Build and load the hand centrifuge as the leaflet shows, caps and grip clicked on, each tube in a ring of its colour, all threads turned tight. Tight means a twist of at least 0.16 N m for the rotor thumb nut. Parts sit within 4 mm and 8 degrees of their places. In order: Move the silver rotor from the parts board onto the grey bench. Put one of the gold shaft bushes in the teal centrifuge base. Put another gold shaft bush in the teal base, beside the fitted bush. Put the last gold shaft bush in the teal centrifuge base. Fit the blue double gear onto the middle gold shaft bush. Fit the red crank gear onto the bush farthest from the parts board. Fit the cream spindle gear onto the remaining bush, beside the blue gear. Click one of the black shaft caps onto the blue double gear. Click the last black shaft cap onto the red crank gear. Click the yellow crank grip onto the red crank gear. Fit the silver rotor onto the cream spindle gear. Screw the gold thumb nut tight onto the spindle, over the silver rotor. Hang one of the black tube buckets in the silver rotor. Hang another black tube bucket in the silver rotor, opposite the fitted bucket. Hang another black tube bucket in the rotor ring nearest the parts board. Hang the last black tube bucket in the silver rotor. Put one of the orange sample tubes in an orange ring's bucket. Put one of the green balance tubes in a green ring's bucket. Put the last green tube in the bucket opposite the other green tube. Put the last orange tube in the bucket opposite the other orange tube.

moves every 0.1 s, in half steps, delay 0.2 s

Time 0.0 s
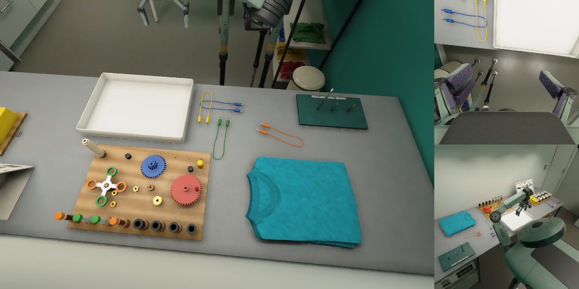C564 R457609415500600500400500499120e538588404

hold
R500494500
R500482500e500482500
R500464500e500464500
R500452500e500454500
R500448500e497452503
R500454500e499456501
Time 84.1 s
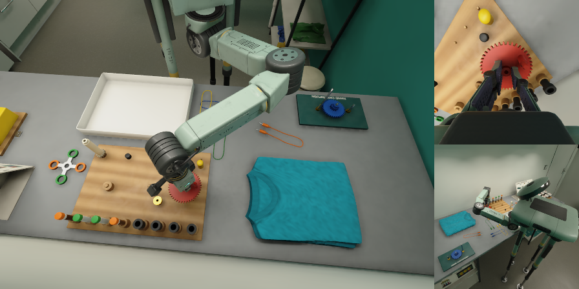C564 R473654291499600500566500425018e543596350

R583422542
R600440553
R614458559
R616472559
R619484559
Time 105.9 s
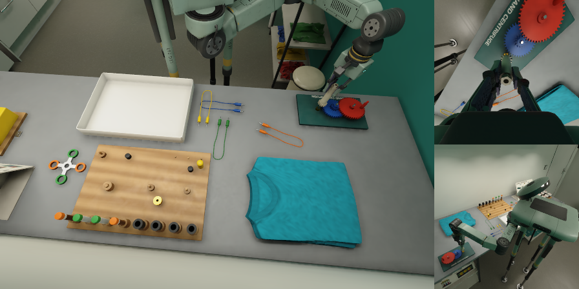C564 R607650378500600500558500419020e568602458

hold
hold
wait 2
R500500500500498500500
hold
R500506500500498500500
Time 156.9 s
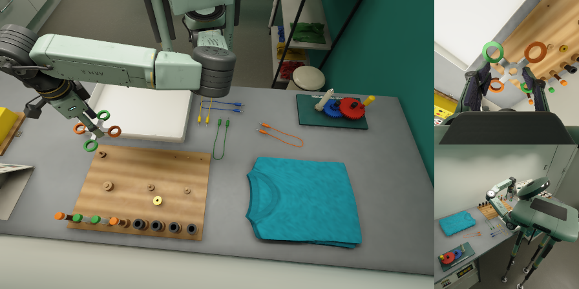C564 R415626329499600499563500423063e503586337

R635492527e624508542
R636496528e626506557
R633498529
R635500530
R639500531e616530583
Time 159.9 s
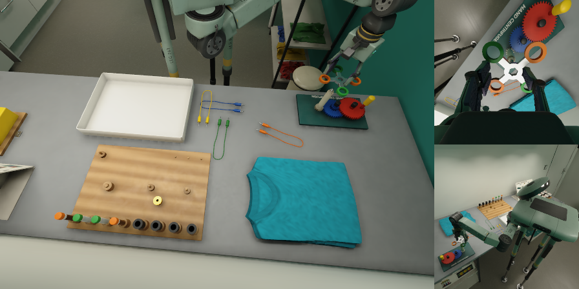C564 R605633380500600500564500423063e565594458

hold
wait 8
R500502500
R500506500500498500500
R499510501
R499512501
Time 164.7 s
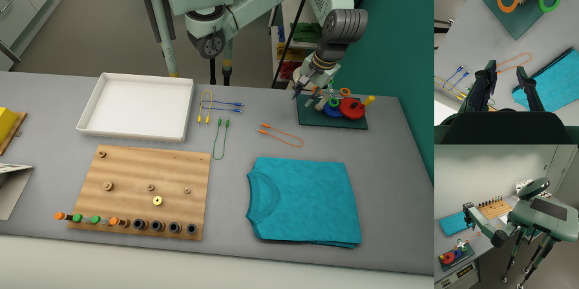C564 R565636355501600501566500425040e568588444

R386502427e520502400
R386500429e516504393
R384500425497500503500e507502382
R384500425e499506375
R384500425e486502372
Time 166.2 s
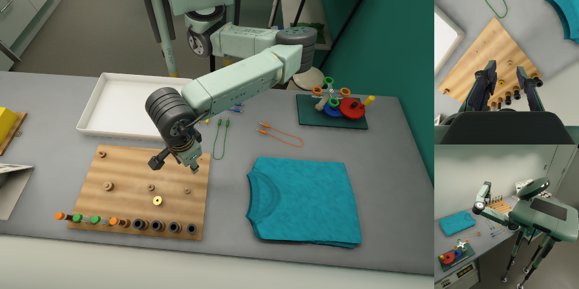C564 R472637297500600501567501425040e542589353

R402558433
R422580446
R449594464
R476586481
R495562493
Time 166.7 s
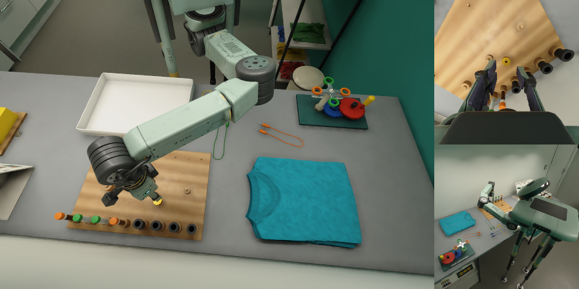C564 R448655283500600501567500425040e520598337

R503534497
hold
R501502499
hold
hold
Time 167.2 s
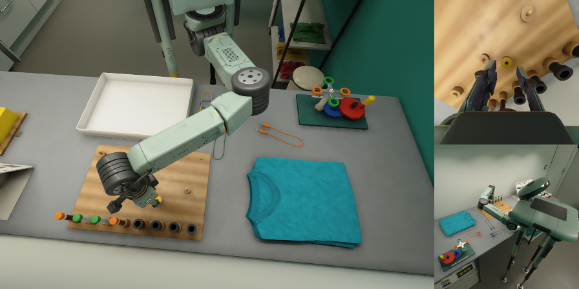C564 R448664282500600500566500425040e520602336

R503514500501512499500
R503528500501522499500
R501542501501518499500
R501544501
R501538501
R500528500
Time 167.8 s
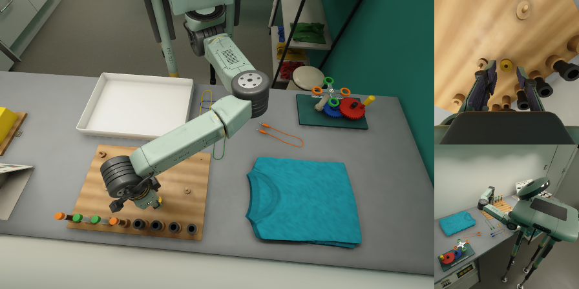C564 R448671282501600501558500418040e521606335

R500514500
hold
hold
R500500500500500500460
hold
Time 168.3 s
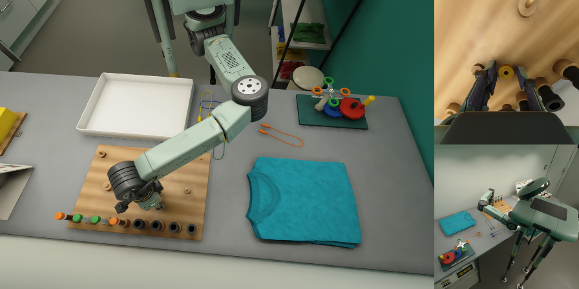C564 R448675282501600500558500419040e521608335

hold
hold
hold
hold
hold
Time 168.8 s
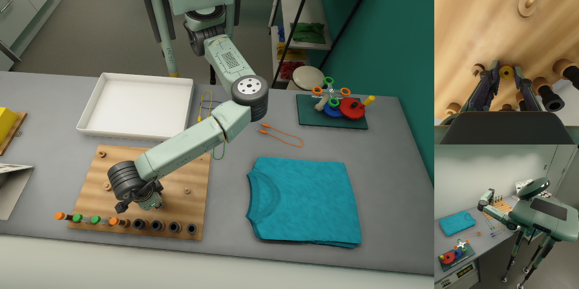C564 R448675282501600500558500418027e521608335

hold
R500492500
R500478500
R500474500
hold
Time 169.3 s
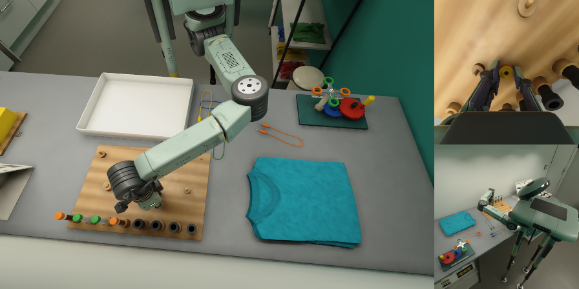C564 R448672282501600500558500418027e521607335

hold
hold
R501470501
R507438504
R522406512499498501500
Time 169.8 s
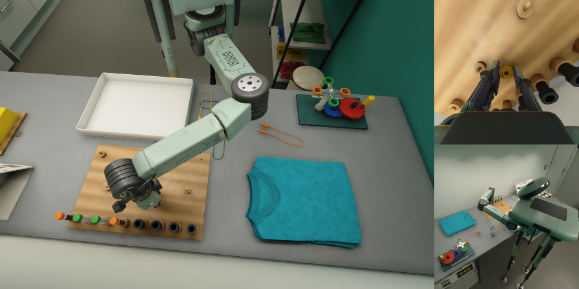C564 R448669282501600501558500418027e521605335

R539392522501492501500
R564392536500472500500
R580406548501452499500
R592424556503440500500
R599442560503432500500e583482567
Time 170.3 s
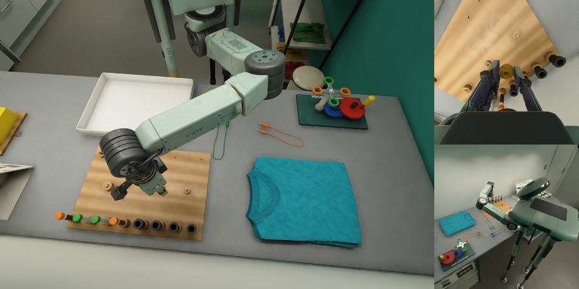C564 R461643289500600499572500431027e532591345

R599458560503430500500e581496568
R596468557503428500500e572486576
R589476553503428500500e562480578
R585482552501430499500e560502571
R582488550501432499500e554506568
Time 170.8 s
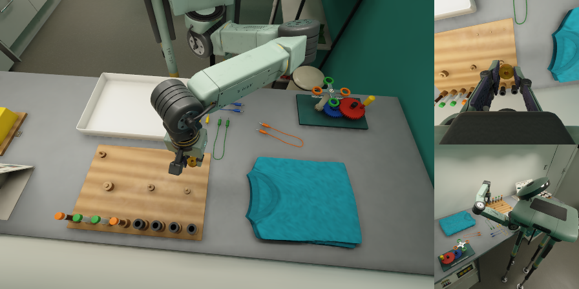C564 R486632305499600500599501488027e552585365

R583492548503430500500e548496578
R579492547503430500500e538484583
R576494547501430499500e534488582
R575496546501430499500e536510573
R576498547500430500500e534516573
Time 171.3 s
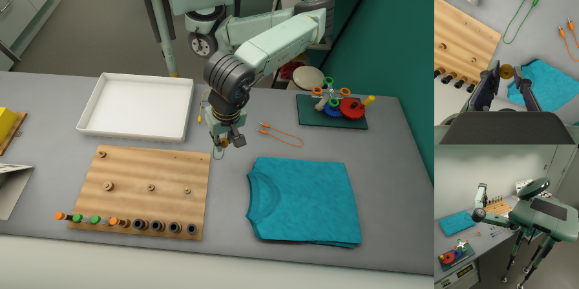C564 R508629318500600500587500550027e564584386

R576500544501430501500
R574498543503432500500
R573498544501432499500
R572500543501432499500
R573500544501430499500e509506573
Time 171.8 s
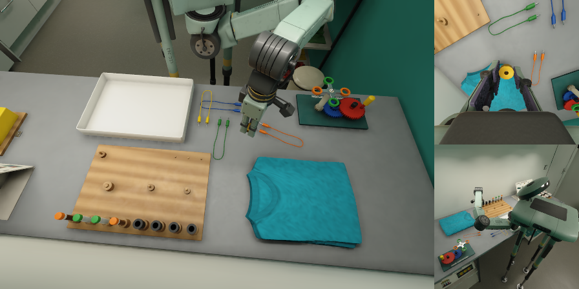C564 R528629330499600500540500592027e570584408

R575500546501430499500e513524566
R573500544500432500500e503512568
R575500546501432499500e492496571
R576500547501432499500e498510562
R579500547501430499500e501522555
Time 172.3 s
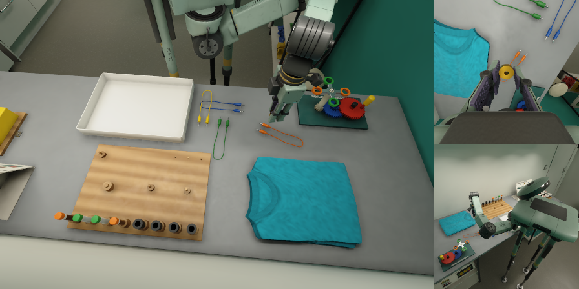C564 R547629342499600500476500597027e571586427

R579500547500432500500e494512557
R582500550501432499500
R585498552501432499500
R588498552500432500500
R591500555500434500500e483498546
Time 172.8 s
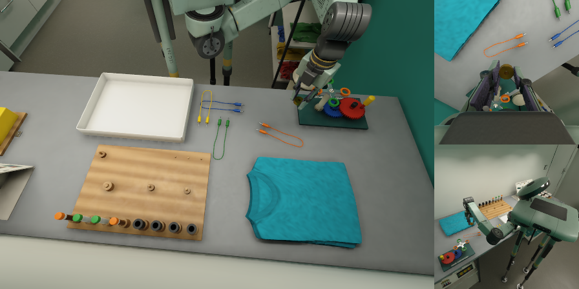C564 R572629356499600500418499558027e569587443

R599500560501432499500e489512539
R605500563501434499500e490512534
R610502567501438499500
R595512559501452499500
R576524547501464499500
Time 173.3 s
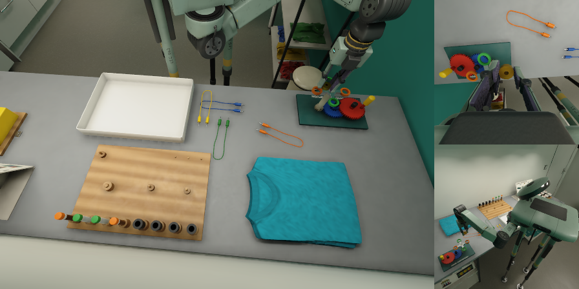C564 R597629371499600500400499506027e565589453

R542538525501482499500
R515544508
R501528499
R500510497
R499500499
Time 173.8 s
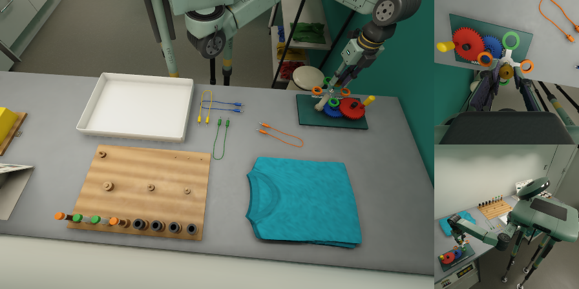C564 R607638378500600501401500489027e565592456

hold
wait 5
R500502500499500499500
R500506500
R500510500497500500500
R500512500497500500500
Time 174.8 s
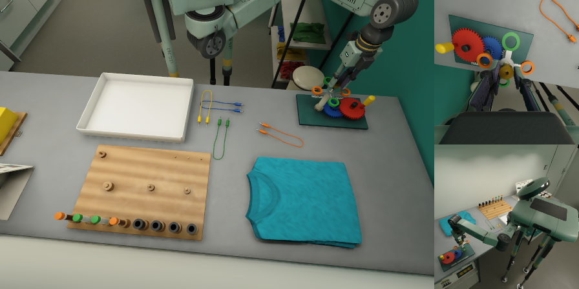C564 R607638378500600500401500489027e565592456

R500512500
R500512500
R500512500
R500512500
R500512500
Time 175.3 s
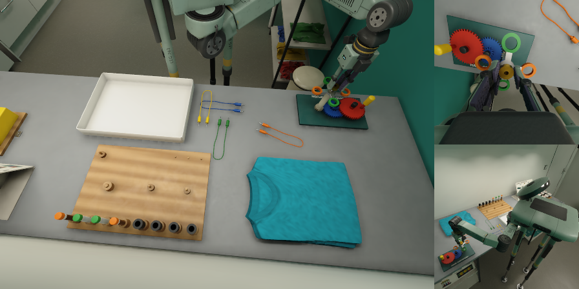C564 R607641378500600499401500489027e566594457

R500510500
R500498500
hold
hold
hold
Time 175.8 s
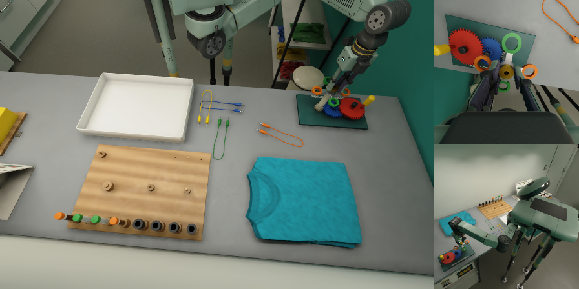C564 R607642378500600499401500489027e566594458

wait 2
R499498501500550500500
R499498501503598500500
R499498501503618500500
R499498501500620500500
R500498500500620500500e503508500
